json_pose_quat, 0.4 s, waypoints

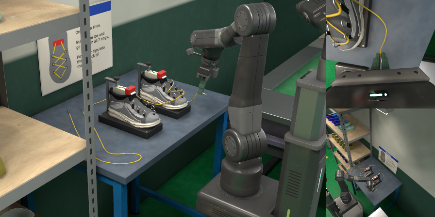R 368 -209 74, 18 7 -98, 27 -96 -2, 4. Base. Camera -530 1361 859, 51 -74 -44, -82 -58 3
{"arm": {"position": [0.368, -0.209, 0.074], "rotation": [0.021, -0.986, -0.133, -0.094], "gripper": 0.004}, "base": [0.000, 0.000, 0.000]}

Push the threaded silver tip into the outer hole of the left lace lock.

{"arm": {"position": [0.414, -0.176, 0.155], "rotation": [0.086, -0.903, -0.205, -0.369], "gripper": 0.000}}
